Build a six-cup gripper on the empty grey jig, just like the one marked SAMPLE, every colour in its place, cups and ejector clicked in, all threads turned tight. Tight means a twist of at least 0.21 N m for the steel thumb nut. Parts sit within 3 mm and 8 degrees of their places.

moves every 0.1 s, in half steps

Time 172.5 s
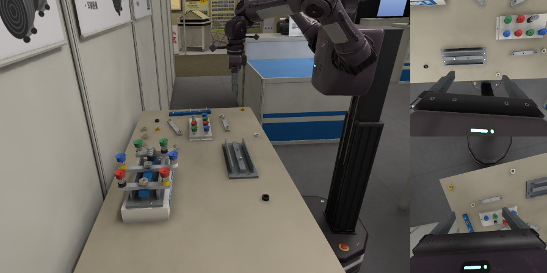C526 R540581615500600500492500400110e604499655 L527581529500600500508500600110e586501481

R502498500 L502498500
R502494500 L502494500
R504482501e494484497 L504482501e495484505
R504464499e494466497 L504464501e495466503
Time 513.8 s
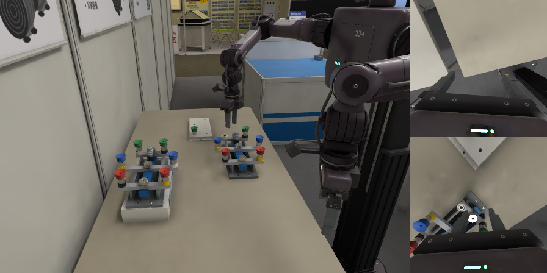C526 R523628541500600500557500582047e565530595 L563609371500600500530500595110e632517357

R392508560
R394508561
R396508559e460498457
R398508557502502502500
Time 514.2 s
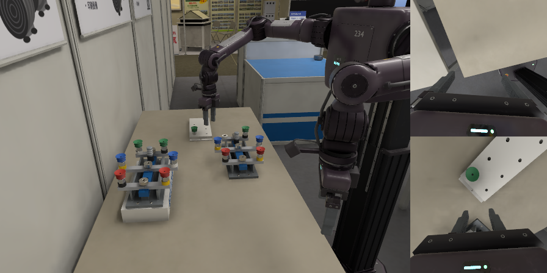C526 R499631555501600499557500582047e559530588 L563609371500600500530500595110e632517357

R407510553
R427514543
R449516531
R471516518
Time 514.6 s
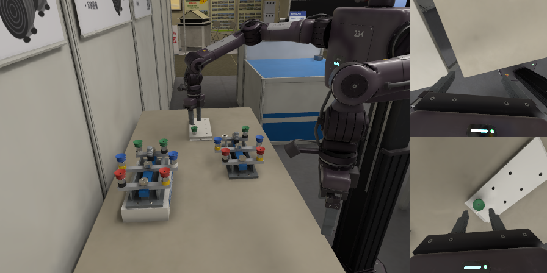C526 R483634563500600500558500582047e551533577 L563609371500600500530500595110e632517357

R491510509
hold
R502498500
hold
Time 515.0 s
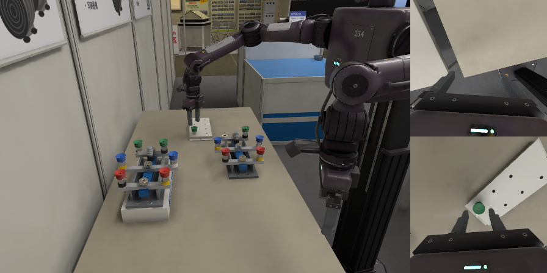C526 R483635563500600500558500582047e550534575 L563609371500600500530500595110e632517357

R502500500
R504514503
R504530503
R504542503
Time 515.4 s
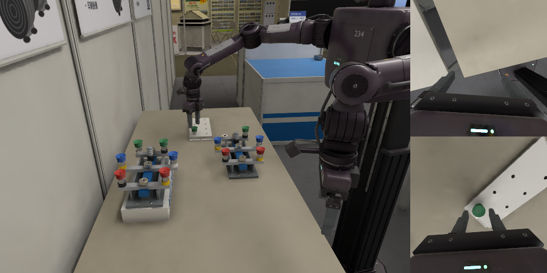C526 R483640564500600500558500582047e550536574 L563609371500600500530500595110e632517357

R504544501
R504536501
R502522500
R504508501
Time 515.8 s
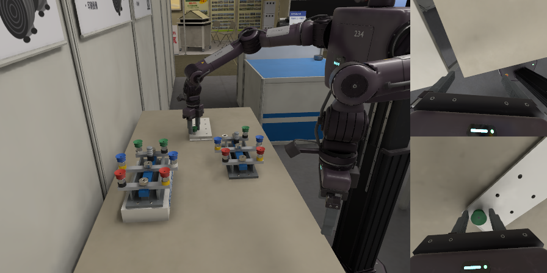C526 R483647564500600500558500582047e549541571 L563609371500600500530500595110e632517357

hold
R502498500
R502498500
hold
hold
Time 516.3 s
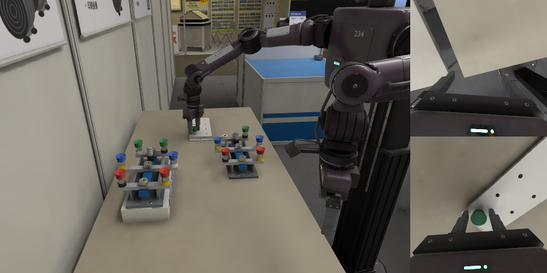C526 R483647564500600500558500582047e549541571 L563609371500600500530500595110e632517357

hold
R506498501
hold
hold
R502496500
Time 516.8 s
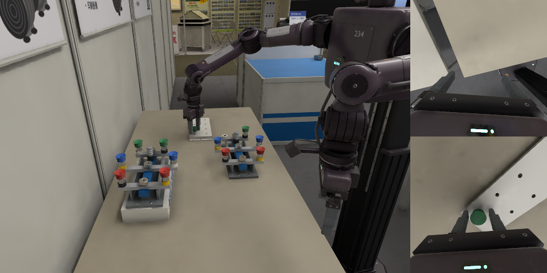C526 R483647564500600500558500582047e549541572 L563609371500600500530500595110e632517357

hold
R504498501500500500460
R504500501500500500460
R504500501500500500460
hold
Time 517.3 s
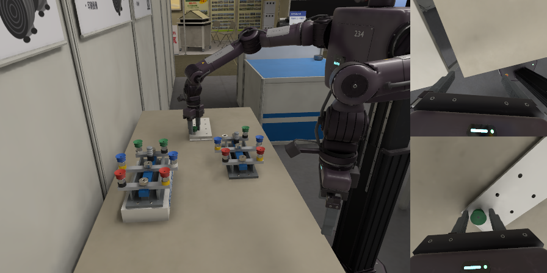C526 R483647564500600500558500582041e549541571 L563609371500600500530500595110e632517357

R502498500500500500460
hold
R504490499
R506478499
